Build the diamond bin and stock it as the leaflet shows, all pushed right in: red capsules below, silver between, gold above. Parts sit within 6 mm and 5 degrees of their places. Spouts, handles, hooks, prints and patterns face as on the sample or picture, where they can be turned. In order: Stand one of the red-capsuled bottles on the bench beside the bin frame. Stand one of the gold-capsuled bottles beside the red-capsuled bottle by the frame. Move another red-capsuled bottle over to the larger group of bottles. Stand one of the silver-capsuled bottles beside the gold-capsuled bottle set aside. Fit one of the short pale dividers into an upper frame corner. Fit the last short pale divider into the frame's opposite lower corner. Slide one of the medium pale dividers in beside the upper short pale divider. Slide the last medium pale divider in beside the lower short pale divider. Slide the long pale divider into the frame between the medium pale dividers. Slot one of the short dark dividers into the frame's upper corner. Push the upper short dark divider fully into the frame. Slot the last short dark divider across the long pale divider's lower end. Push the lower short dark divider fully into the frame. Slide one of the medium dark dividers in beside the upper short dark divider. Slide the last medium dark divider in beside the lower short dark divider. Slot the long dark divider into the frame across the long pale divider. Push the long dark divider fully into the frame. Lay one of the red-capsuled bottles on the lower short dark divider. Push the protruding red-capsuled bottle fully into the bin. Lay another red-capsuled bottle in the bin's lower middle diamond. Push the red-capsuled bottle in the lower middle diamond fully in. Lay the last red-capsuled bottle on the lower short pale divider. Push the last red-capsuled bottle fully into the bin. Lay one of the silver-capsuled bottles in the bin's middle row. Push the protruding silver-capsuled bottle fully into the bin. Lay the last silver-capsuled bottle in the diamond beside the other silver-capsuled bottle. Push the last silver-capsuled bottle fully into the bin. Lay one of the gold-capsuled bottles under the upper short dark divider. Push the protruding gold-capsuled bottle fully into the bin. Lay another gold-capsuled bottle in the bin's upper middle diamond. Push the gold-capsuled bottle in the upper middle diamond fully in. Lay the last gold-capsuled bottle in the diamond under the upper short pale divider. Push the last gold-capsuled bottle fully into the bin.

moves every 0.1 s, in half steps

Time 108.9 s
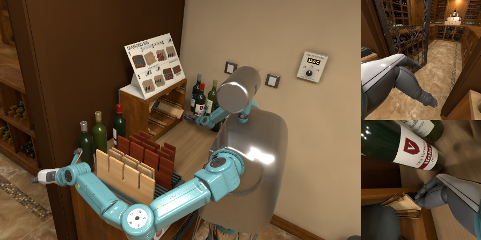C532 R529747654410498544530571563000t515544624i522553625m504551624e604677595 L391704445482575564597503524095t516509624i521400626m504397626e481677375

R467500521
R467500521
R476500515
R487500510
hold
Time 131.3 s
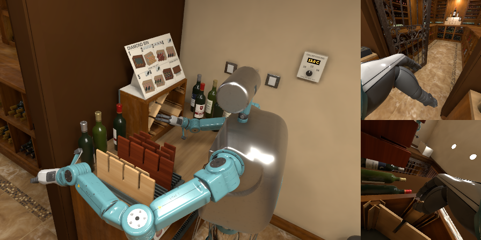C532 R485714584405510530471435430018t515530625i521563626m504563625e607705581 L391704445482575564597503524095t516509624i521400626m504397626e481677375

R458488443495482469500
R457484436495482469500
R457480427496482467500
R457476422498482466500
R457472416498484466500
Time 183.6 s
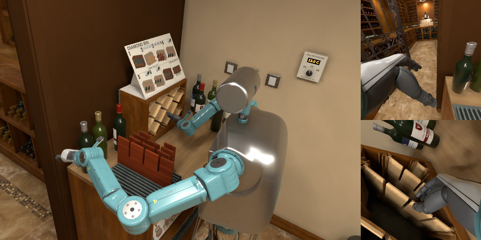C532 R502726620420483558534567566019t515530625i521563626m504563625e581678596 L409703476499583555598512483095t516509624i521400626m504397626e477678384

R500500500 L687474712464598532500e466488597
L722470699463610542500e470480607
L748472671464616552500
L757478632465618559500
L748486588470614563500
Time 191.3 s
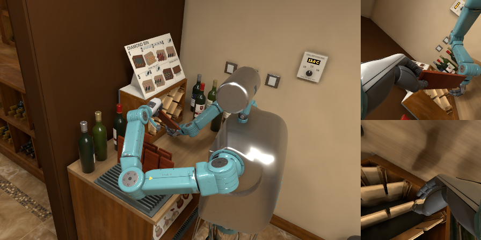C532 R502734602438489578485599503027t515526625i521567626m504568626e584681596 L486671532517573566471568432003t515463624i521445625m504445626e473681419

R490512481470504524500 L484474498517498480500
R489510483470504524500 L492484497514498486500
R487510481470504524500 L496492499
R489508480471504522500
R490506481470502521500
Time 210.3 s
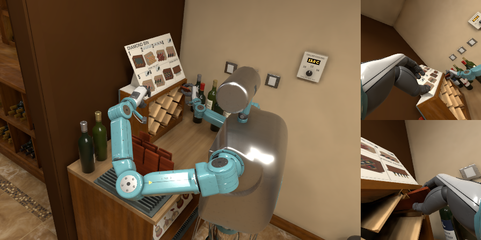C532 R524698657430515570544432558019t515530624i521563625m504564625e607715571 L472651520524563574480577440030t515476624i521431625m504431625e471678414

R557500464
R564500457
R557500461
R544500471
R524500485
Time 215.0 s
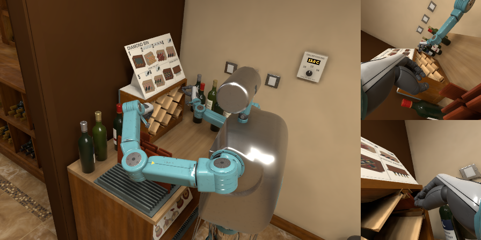C532 R523698658430514570544432558000t514540625i521548625m504549625e605715571 L471689540489591540451530418017t515469624i521437625m504437625e473671434

Rt502510497i500498499 L501544533477502528500
Rt502509498i500496499m500496500 L500542531478502527500
Rt502505499i500501500m500501500 L500548528480502525500
Rm500501500 L500554525480502522500
Rt502506498 L498556518487500515500
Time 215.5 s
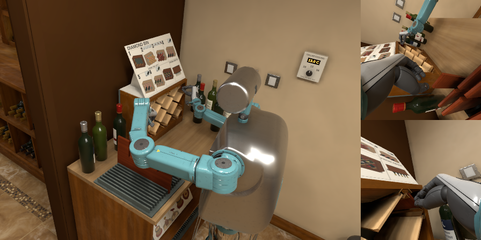C532 R523698658430514570544432558000t514540625i521549625m504550625e605715571 L471702547467592522445501416018t515470624i521437625m504437625e478666448

Rt502510496i499496498m500498499 L497548508e506508511
Rt502512496i499494498 L499528501499500501500e501508499
R494500503t503514495i499493497m501496498 Le500502500
Rt503514495i499492497 L500502500
hold
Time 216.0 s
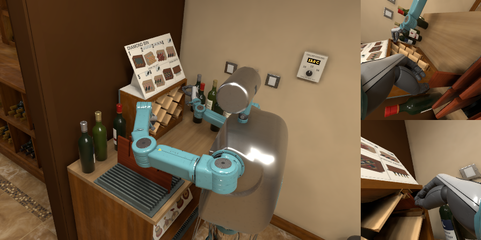C532 R523698658430514570544432558000t513542624i521549625m504549625e605715571 L471709548464591520445497416018t515470624i521437625m504437625e479668449

Rt503515494i499491496m500496498
Rt504516494
Rt504517494m500495498
Rt504518493i500490495
hold
Rt504516494i499491496
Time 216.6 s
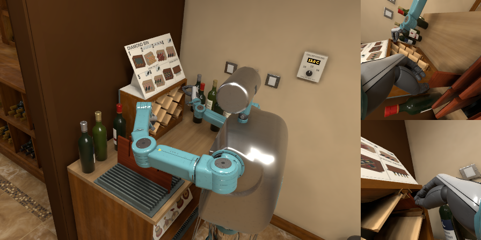C532 R523698658430514570545432558000t513543624i522548624m504549625e605715571 L471709548464591520445497416018t515470624i521437625m504437625e479668449

Rt504518493i498487495m501492497 L497502503
Rt503512495i498493497m500497498
Rt503511496i500494497
Rt503508497i500497498m500499498
Rt504515495i500492497m501496498
Rt504519492i499489495m501494497
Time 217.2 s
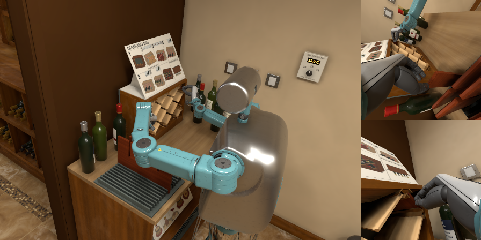C532 R523698658430514570544432558000t513543624i521549625m504550625e605715571 L470709548465591520445497416018t515470624i521437625m504437625e479668449

L497508500
Rt504516494i498491496m500495498 L497520500
Rt504518492i498489495m500492497 L499532499
Rt504517493i498490496m500494497 L499534499
Rt504514494i498489496m500492497 L499534499
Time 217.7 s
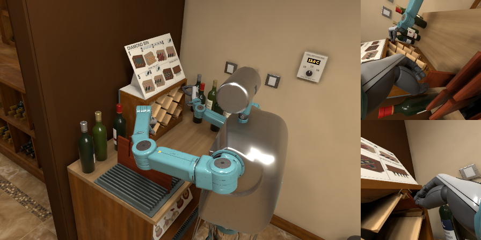C532 R523698658430514570545432558000t513544624i523548625m504549625e605715571 L471714548465591520445497416018t515470624i521437625m504437625e479671449

Rt503509497i497493498m501495498 L497532500
Rt503504499i499499499m501499499 L497524500501500499500
Rt503502500i500501500m501501500 L500512500
Rt503504499i500501500
Rt503505499 L499502501
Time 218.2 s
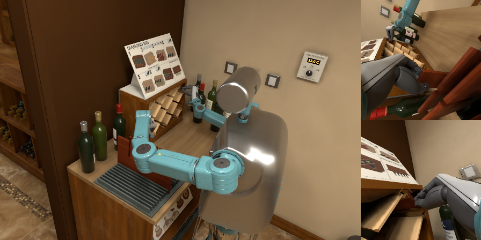C532 R523698658430514570544432558000t513541625i521547624m504549625e605715571 L470719547465591521445498416018t515470624i521437625m504437625e480674448

Rt503506498i500500499m500500499
Rt503507498
Rt503508497i500499499m500499499 Lt500496500i500504500m500505500
Rt503510497i500497499m500498499
Rt504511496m500497499 Li500504500m500505500
Ri499497498 Lt500497500i500505500m500505500
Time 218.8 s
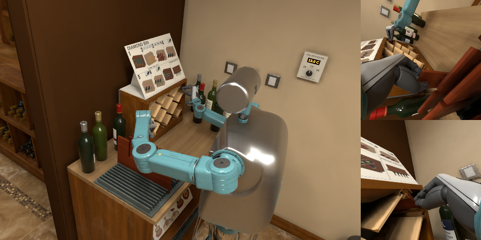C532 R523698658430514570544432558000t512542624i521547625m504550625e605715571 L471719548465591521445498416010t515466624i521441625m504442625e480674448

Ri499497498 Lt500497500m500505500
Rt503509497 Lt500497500i500505500m500505500
Rt504513496i500495498 Lt500501500i500505500m500500499
Lt501494498i500504498m500502498
Rt504510497i500498499 Lt501486495i499507496m500504497
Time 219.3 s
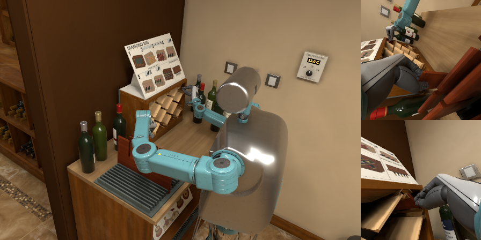C532 R523698658430514570544432558000t512542624i521546624m504549625e605715571 L471719548465591521445498416006t515466624i521446625m504445625e480674448

Rt504507498i500499499m500499499 Lt502479492i499510494m501507497
Lt502481493i499510496
Li499511496
Rt504508497m501498499
Rt504509497i499498499
hold
R506502494t504507498i500500499m500499500 L499496501
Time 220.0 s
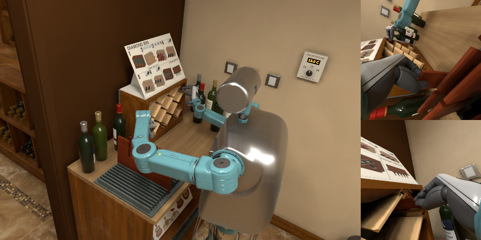C532 R523698658430514570544432558000t512542624i521547624m504550625e605715571 L470719548465591521445498416004t515464624i520445625m505445625e480674448

R524502482t503498499i500509501m500507500 L499490501
R539502468507502499500t503488500i501518501m500514500e547500482 L500484500
R544500454516504496500t503484500i501518501 L501478499
R532502455523508492500t501486501i500515500m500512501 L501474499
R508504465530510490500 L500472500
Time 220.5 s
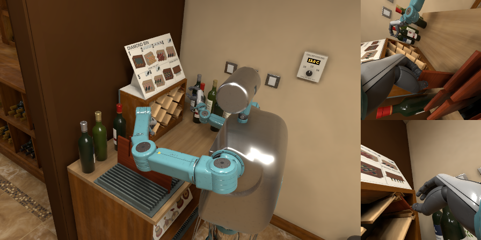C532 R532698648434508574543423547024t515527624i521566626m504565625e615716566 L471714547465591521445498416004t515464624i520445625m505445625e479672448

R489506472534510489500 L499472501
R483504472534510489500 L500470500
R486504472534510489500 L501470501
R486504472534512489500 L500468500
R485506473533512488500 L500466500
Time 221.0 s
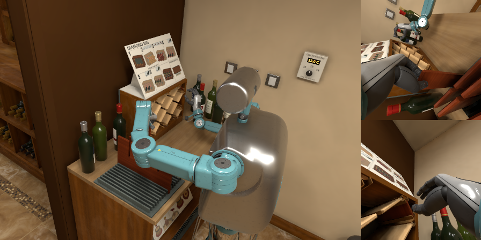C532 R528699641442490581538409515028t515525624i521568625m504568626e610718565 L470706548465591521445498416003t515464624i520445625m505445625e479668449

R486506474533510488500 L500466500500498500500e497474500
R488504473534510489500 L503468497500498497500
R489504469534510489500 L506472492502496493500
R489506466534510489500 L507476487502496487500
R489506466533510491500 L509478486503496486500
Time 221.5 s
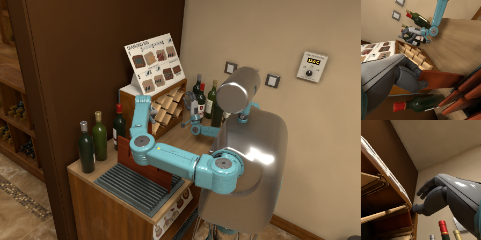C532 R525699632448469580528406482028t515525624i521568625m504568626e605719566 L472698546471593521448502415003t515464624i520445625m505445625e477664447

R492506463534510492500 L510478487503494486500
R492508457534510492500e484498507 L510478487503494486500
R493508456534510492500 L511476489503496486500
R495506455535510491500 L510476487503496486500
R495508452537510492500 L511476486502496487500
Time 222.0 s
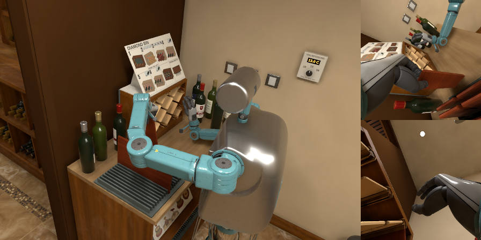C532 R524700620452448571517415450028t515525624i521568625m504568626e601719567 L475692542482596522453511413003t515464624i520445625m505445625e475663443

R495508449535508493500 L513476485502496487500
R498508446535508493500 L514476486503496486500
R498508443535508493500 L514476486503496486500
R499508442535508493500 L514474486502496484500
R499506442537508495500 L514474486500496486500
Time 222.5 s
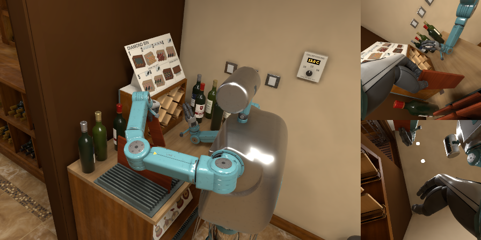C532 R523702604453430554508436424028t515525624i521568625m504568626e600720567 L480685539493597524458519411003t515464624i520445625m505445625e474663439

R499506442537508495500 L514476486502496487500
R499508442535506493500 L513478487503496486500
R499510442535506493500 L511482489503496486500
R499510442537508495500 L510482490503496486500
R502514439537508495500 L509482492502496484500
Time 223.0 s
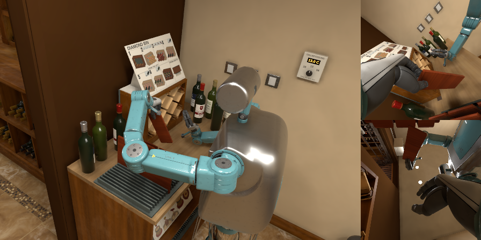C532 R523704587453418531499465406028t515525624i521568625m504568626e603719567 L483680536505596526465526410003t515464624i520445625m505445625e472663435

R502518436535508493500 L507486493500496486500t501483494
R502520436535510493500e525490503 L507486493502496487500
R504524435535510493500e528490503 L507486493503496486500
R505528434535510493500 L506488494503496486500
R506532432535510493500 L504490496502496487500e497500491
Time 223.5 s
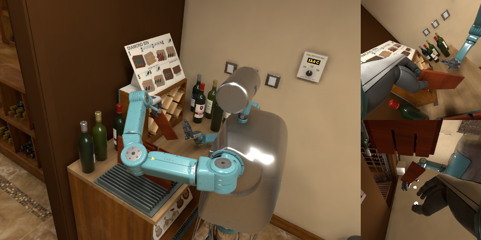C532 R524711568450414508488497401028t515525624i521568625m504568626e610717566 L485676534516595528472532410003t515464624i520445625m505445625e472665433

R508534431535510493500 L504488496502496487500
R508538428535510493500 L503490494503498489500
R508540428535510493500 L504492496502498490500
R507540427535510493500 L503494497502498493500
R501526438528508495500 L501496499502498493500
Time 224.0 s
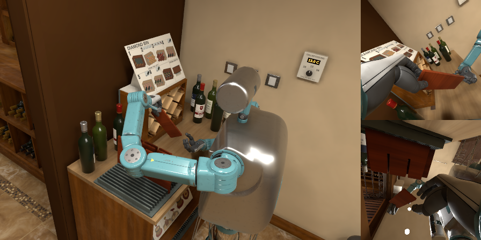C532 R526721548445418486479530407028t515525624i521568625m504568626e619716563 L487674533524592530477536409003t515464624i520445625m505445625e471665432

R489504455518506496500 L501496499502498493500
R485492473511502497500
R492494489
R499500499501500499500
hold
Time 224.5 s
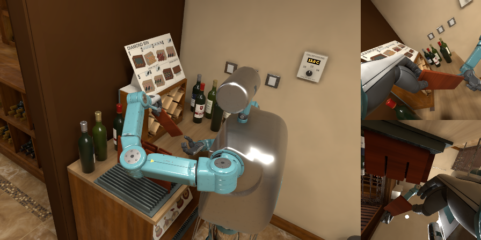C532 R524721543443420481478537410028t515525624i521568625m504568626e621716562 L487674533526592531478536409003t515464624i520445625m505445625e471666431

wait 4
L501498499
hold
hold
hold
R483488494497496503500
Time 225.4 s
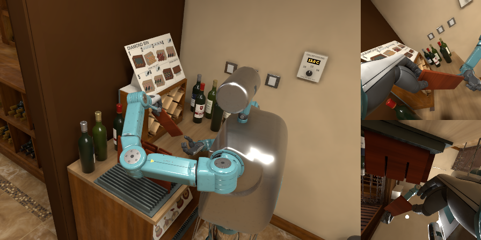C532 R524721543443420481478537410028t515525624i521568625m504568626e621716562 L487673533526592531478536409003t515464624i520445625m505445625e471666431

R468476487493494504500
R461466485491494506500
R459462487493496504500
R462458490497498503500
R465456490
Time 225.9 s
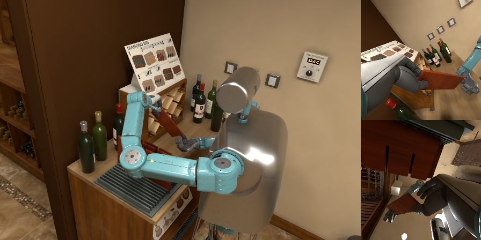C532 R514711540447417483481531407028t515525624i521568625m504568626e614719562 L487673533526592531478536409003t515464624i520445625m505445625e471666431

R466454491
R466454491
R470458493
R475464494
R486480497
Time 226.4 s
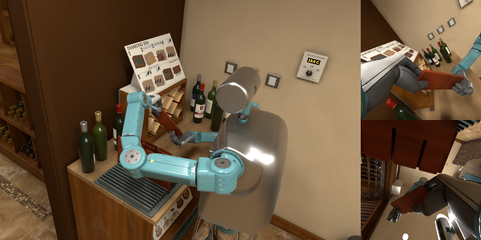C532 R506700538447417483481531407028t515525624i521568625m504568626e609719565 L487673533526592531478536409003t515464624i520445625m505445625e471666431

R496492499
Re500496506
hold
hold
Rt500504500i500497500m500496500
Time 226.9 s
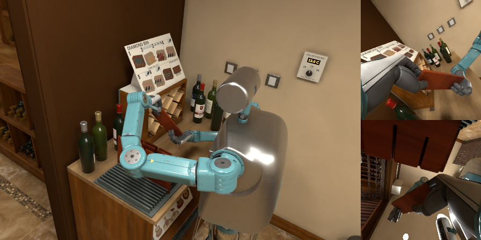C532 R505699537447417483481531407028t515525624i521568625m504568626e608719566 L487673533526592531478536409003t515464624i520445625m505445625e471666431

Rt500506500i500495500m500494500
Rt500506500
Rt500505500i500495500m500494500
Rt500505500i500495500m500494500
Rt500505500i500495500m500494500
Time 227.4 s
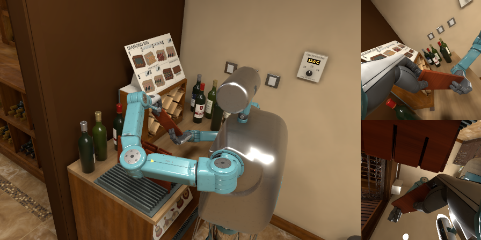C532 R505699537447417483481531407011t515533625i521561625m504558626e608719566 L487673533526592531478536409003t515464624i520445625m505445625e471666431

Rt500505500i500495500m500494500
Rt500505500i500495500m500494499
Rt500500499i500495500m500499499
Rt500500499i500494500
Rt500508498i500497499m500496499
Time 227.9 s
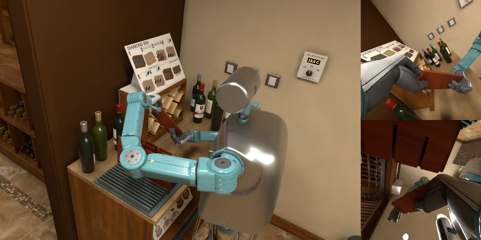C532 R505699537447417483481531407007t515534625i521555626m504556626e608719565 L487673533526592531478536409003t515464624i520445625m505446625e471666431

Rt501516496i499494497m500494498
Rt502523492i499490495m500492497
Rt502523492i499488495m500491496
Ri499487495
Rt502521492
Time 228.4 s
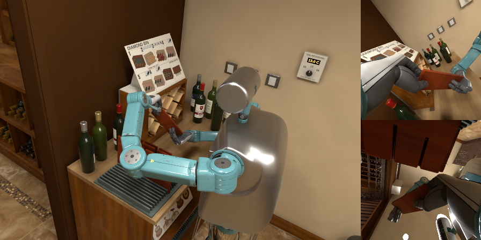C532 R505699537447417483481531407004t515537625i521556626m503555626e608719566 L487673533526592531478536409003t515464624i520445625m505446625e471666431

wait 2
Lt500492498i500506498m500503499
Lt499500500i500501500m500501500
Lt500501500i500499500m500499500
Lt500501500i500498500m500498500
Lt500502500i500498500m500497500
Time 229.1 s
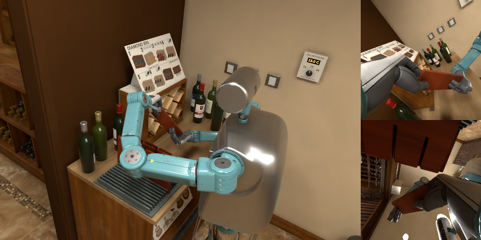C532 R505699537447417483481531407004t515537625i520556626m503555626e608719565 L487673533526592531478536409007t515466624i520443626m505444625e471666431

Lt500502500i500497500m500497500
Lt500508500i500491500m500490500
Ri500487494m502490495 Lt500509500i501489500m500489500
R500500500 Lt500507500
Lm500495500
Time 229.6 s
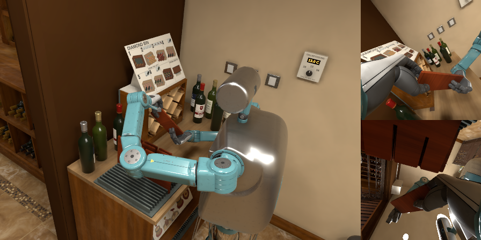C532 R505699537447417483481531407004t515537625i521555625m505555626e608719566 L487673533526592531478536409027t515475624i521432626m505433625e471666431

hold
hold
hold
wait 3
L493490498
L480472494
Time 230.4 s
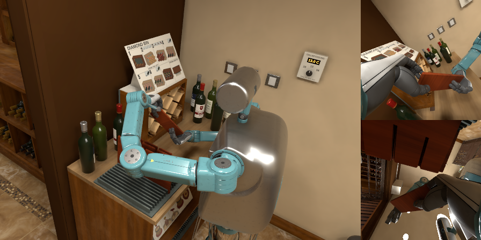C532 R505699537447417483481531407004t516537625i522555625m505555626e608719565 L486672532526592531478536409030t515476624i521431626m505431625e471666431

L466452491
L453438490
R503508503499502499500 L452440491
R508524509500504494500 L458452494
R507534516502508487500 L470468495
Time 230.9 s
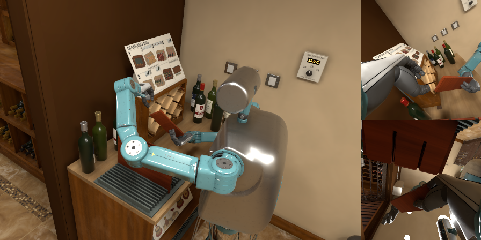C532 R506702539444419484480532407004t516537625i522555625m505555626e610719565 L474658530526592531478537409030t515476624i521431626m505431625e472657434

R501536521503514480500 L487486498
R495536524503520475500
R495536527503522472500
R497534528503522472500
R500536528503524472500
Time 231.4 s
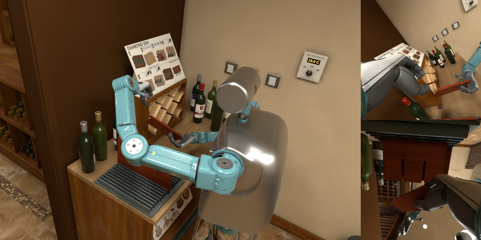C532 R504713546424435495472541413004t516537625i522555625m505555626e618715566 L474657530526592531478537409030t515476624i521431626m505431625e472656434

R507536530505524473500
R514538531506526475500
R518540530505526476500
R518540527503526475500t501520492i499488495m499489494
R515540524503526475500
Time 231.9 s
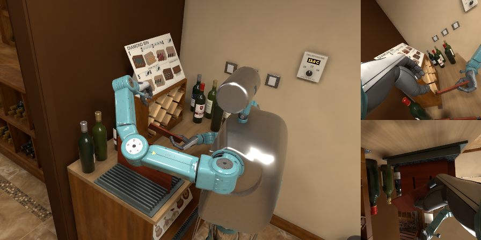C532 R508724555411455512463552423004t516537625i522555625m504555626e628710565 L474657530526592531478537409030t515476624i521431626m505431625e472656434

R515542521502526476500
R515544521502528476500
R515544521502528476500
R514544520500526475500
R514544520500526475500
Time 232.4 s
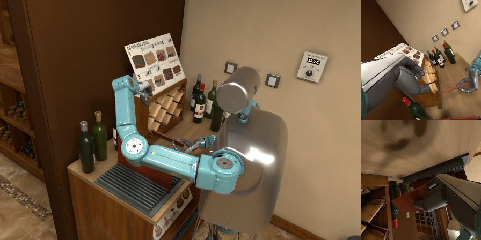C532 R512737561409476534459563434004t516536625i522555625m503554625e633708561 L474657530526592531478536409030t515476624i521431626m505431625e472656434

R511542520500526475500
R510542519500524475500
R501536521500520480500
R488524525500514486500
R486514520500508492500
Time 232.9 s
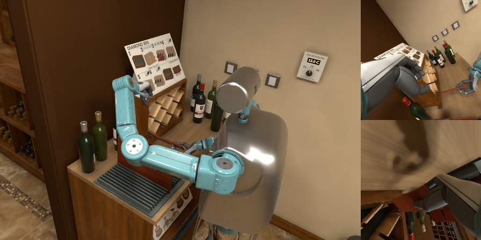C532 R512747568414492551459571442004t516536625i522555625m503554625e630710562 L474657530526592531478536409030t515476624i521431626m505431625e472656434

R491506508
hold
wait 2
Rt500521492
hold
hold
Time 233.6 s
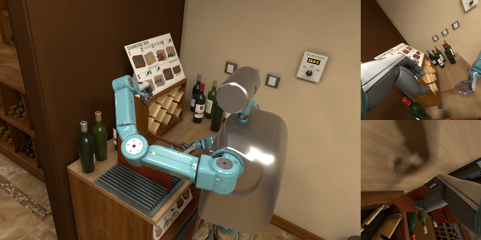C532 R511747569414493551459571442004t516536625i522555625m503554625e629710563 L474657530526592531478536409030t515476624i521431626m505431625e472656434

R493500504506500500500
R486500508510500499500
R483500508513502499500
R486500508513502499500
R491500506507500499500t499521492i498488495m502489494
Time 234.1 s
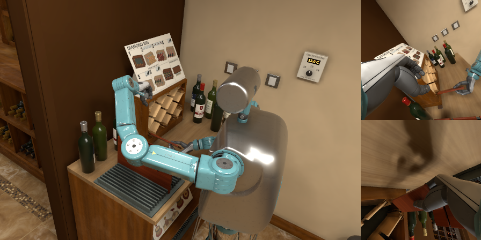C532 R508747570415489551460576449004t516536625i522555625m503554625e626712563 L474657530526592531478536409030t515476624i521431626m505431625e472656434

hold
hold
hold
hold
R499500501
R496500504
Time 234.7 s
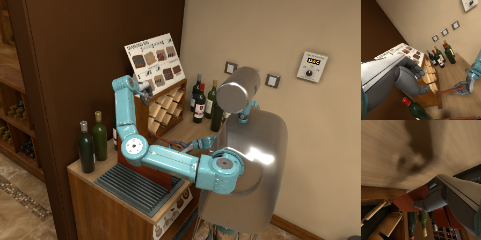C532 R507747571414489551460576449004t515536625i521555625m503554625e625712564 L474657530526592531478536409030t515476624i521431626m505431625e472656434

R491500506
R490500507
R490500507
R490500507
R491500506
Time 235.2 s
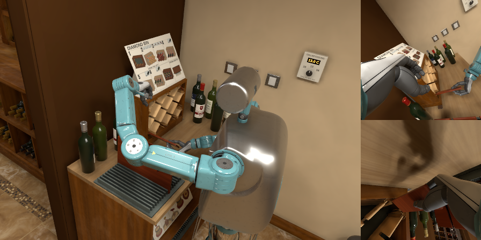C532 R505747573414489551460576449004t515536625i521555625m503554625e623712566 L474657530526592531478536409030t515476624i521431626m505431625e472656434

R491500506
hold
hold
hold
R481500513t498520492
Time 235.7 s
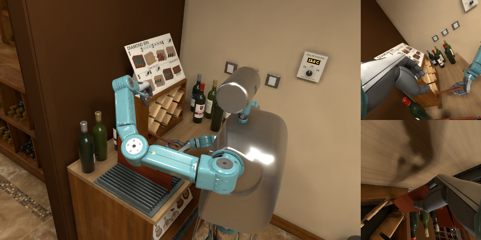C532 R504747573414489551460576449004t515536625i521555625m503554625e622712567 L474657530526592531478536409030t515476624i521431626m505431625e472656434

R459500526e462506518
R446500536
R442500537
R440500539
R440500539
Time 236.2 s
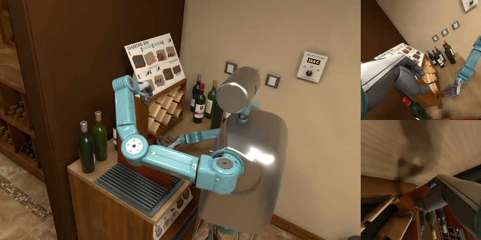C532 R488747583415489551460576449004t515536625i521555625m503554625e608713573 L474657530526592531478536409030t515476624i521431626m505431625e472656434

R443500539
R447500535
R459500526
R473500518
R487500510
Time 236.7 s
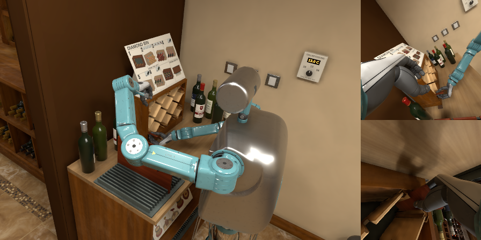C532 R477747590415489551460576449004t515536625i521555625m503554625e596711578 L474657530526592531478536409030t515476624i521431626m505431625e472656434

hold
R500500500501500499500
hold
hold
Rt499516495i500491497m501492496
Rt499505499i500497499m501497499
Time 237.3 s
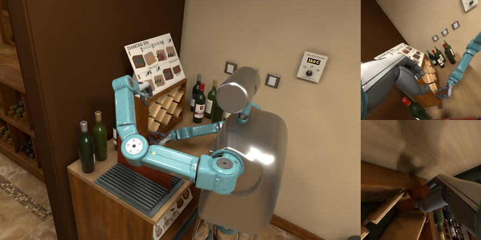C532 R477747591414489551460577450004t515536625i521555625m503554625e595710578 L474657530526592531478536409030t515476624i521431626m505431625e472656434

Rt500499500i500501500m500501500
Rt500499500
Rt500499500i500502500m499502500
Rt500498500i500502500m500502500
Rt500495500i500506500m500507500
